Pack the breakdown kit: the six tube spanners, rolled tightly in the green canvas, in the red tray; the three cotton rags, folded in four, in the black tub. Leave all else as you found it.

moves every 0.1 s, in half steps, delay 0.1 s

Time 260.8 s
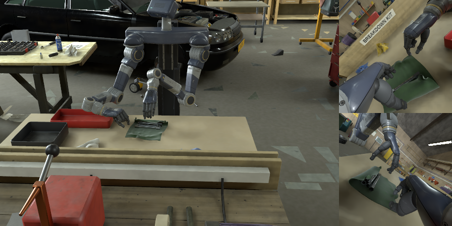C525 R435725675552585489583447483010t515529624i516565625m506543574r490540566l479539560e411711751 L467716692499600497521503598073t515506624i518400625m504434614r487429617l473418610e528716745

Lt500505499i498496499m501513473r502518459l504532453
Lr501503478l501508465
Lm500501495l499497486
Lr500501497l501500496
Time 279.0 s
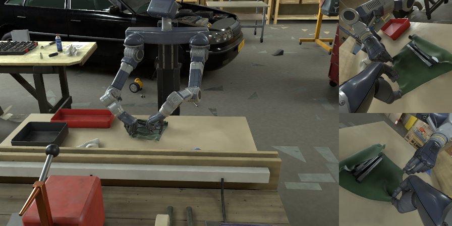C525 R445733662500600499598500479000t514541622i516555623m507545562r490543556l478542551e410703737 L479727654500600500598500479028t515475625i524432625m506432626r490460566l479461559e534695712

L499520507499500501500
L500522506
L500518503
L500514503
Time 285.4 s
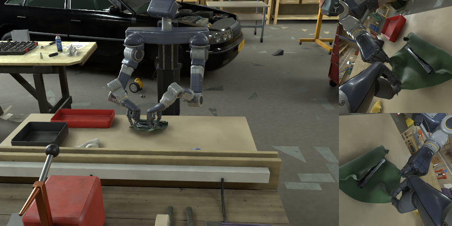C525 R447720670491591460598500479000t514541622i516555623m507545562r490543556l478542551e415714756 L477720664491591460598501480000t515463625i523452625m506453626r490457556l478458551e540713732

R508480532479500505500 L508482532478500504500
R508482532482498505500i504479490 L507484534480500504500
R507486534482498505500 L507486534483500504500
R508488535483500504500 L508488535485500502500
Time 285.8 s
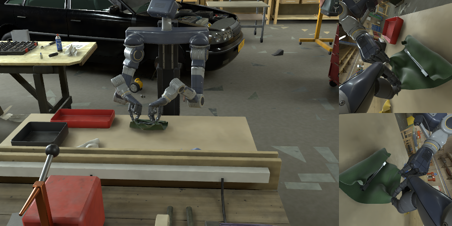C525 R449715676489583445598500480000t514541622i517555623m507545562r490543556l478542551e423719766 L478716670488583446598501480000t515463625i523452625m506453626r490457556l478458551e543717741

R510490536486500503500 L508488535485500502500
R508492535486500503500 L508490535485500502500
R507492534486500503500 L507494534486500503500
R507492531489500503500 L507494531487500505500
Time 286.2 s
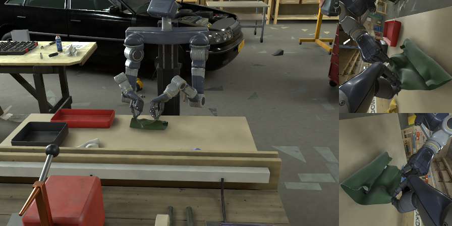C525 R450713683487576436598500480000t515541622i517555623m507545562r490543556l478542551e437722776 L480713677487576436598500480000t515463625i523452625m506453626r490457556l478458551e546720751

R505494524492500503500 L505494524490500502500
R504498517493500502500 L504496517494500500500
L502498510497500500500
R502498504
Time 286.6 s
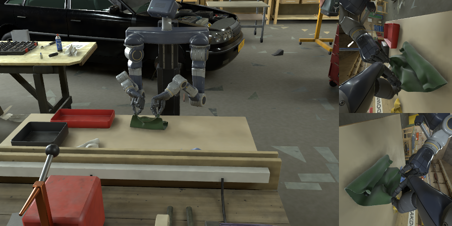C525 R451712687486571431598500480000t515541622i517555623m507545562r490543556l478542551e446722780 L480712681486572432598500480000t515463625i523452625m506453626r490457556l478458551e547722756

R501498501
hold
hold
hold
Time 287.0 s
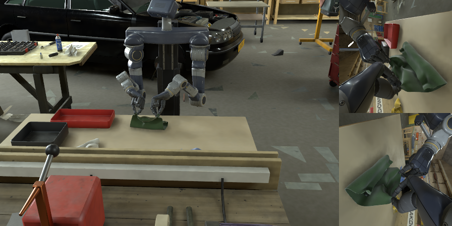C525 R451712687486571431598500480000t515541622i517555623m507545562r490543556l478542551e446722780 L481712681486572432598500480000t515463625i523452625m506453626r490457556l478458551e547722756

hold
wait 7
R503502508497500500500e505498515 L502502507497500500500
R504504517496502502500 L504504517496502502500
R507508528494500503500 L504506525493502502500
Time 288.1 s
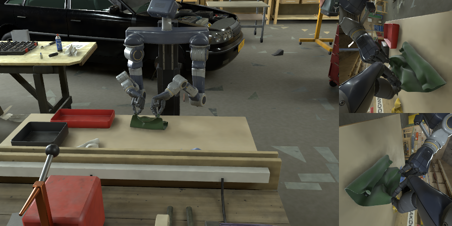C525 R452712688486570430598500479000t515541622i517555623m507545562r490543556l478542551e447722782 L481713683485571431598500479000t515463625i523452625m506453626r490457556l478458551e548722759

R504512537494500503500 L507506528493500502500
R504510534493502502500 L505508530493500502500
R505510530493502502500 L507508528493500502500
R507512528493500502500 L507510528493500502500
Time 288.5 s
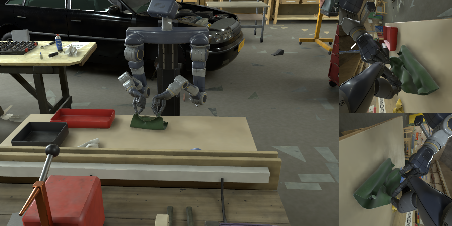C525 R453714695484567427598500479000t515541622i517555623m507545562r490543556l478542551e455719794 L482715688484566427598500479000t515463625i523452625m506453626r490457556l478458551e550722768

R507512528493500502500 L505512527493500502500
R505514527 L505514527494500500500
R505514527497500500500 L505514527496500499500
R507516525497500500500e513474548 L504516525497500500500
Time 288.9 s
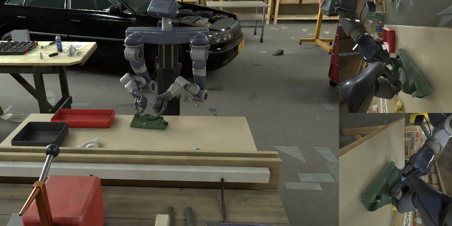C525 R454717700484564425598500479000t515541622i517555624m507545562r490543556l478542551e463714805 L483718694484563424598500479000t515463625i523452625m506453626r490457556l478458551e553722779

R505518524496500502500e502474551 L505516524496500502500
R505518521e499474545 L505518521
R504516520e501476537 L505516518
R502512515497500500500e504482528 L503512514
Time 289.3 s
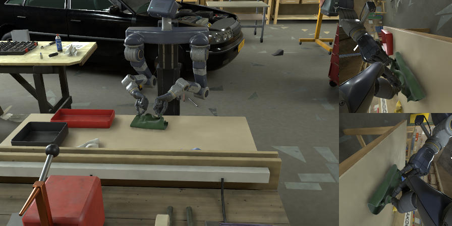C525 R455721705483562423598500479000t515541622i517555624m507545562r490543556l478542551e463708814 L484721698484562423598500479000t515463625i523452625m506453626r490457556l478458551e555720787

R502508510e505488518 L503508511497500500500
R503504506 L502504507
hold
hold
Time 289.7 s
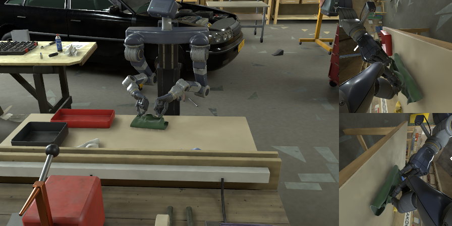C525 R455722706483561423598500479000t515541622i517555624m507545562r490543556l478542551e464706817 L484722699484561422598500479000t515463625i523452625m506453626r490457556l478458551e556719790

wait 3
L499500501
hold
L500500500
L500500500
hold
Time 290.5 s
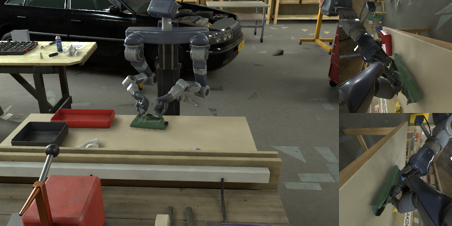C525 R455722706483561423598500479000t515541622i517555624m507545562r490543556l478542551e464706817 L484723699484561422598500479000t515463625i523452625m506453626r490457556l478458551e556719790

hold
R500502503 L500502503
R500506506e492496509 L500506506
R500510508e486494515 L502510510
R502510510e486490515 L502510510
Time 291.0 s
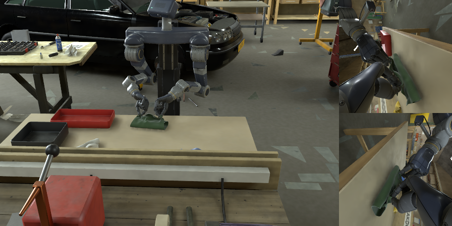C525 R455724707483561423598500479000t515541622i517555624m507545562r490543556l478542551e463706819 L484724700484561423598500479000t515463625i523452625m506453626r490457556l478458551e557719791

R503512508 L502510510
R502514507501498499500 L503512508503500500500
R502514507 L502514507
R500514506500500500500 L502514504500500500500
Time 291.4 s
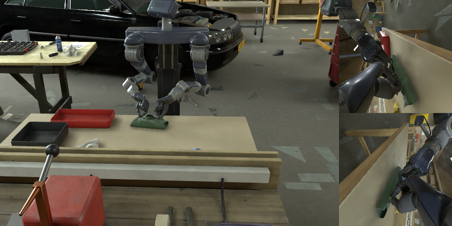C525 R456726708484562423598499480000t515541622i517555624m507545562r490543556l478542551e462704821 L485727702484562423598500479000t515463625i523452625m506453626r490457556l478458551e557718794

R500514506 L500514506
R502512504 L500512506
R501508501 L500510503
R500506500 L500506500
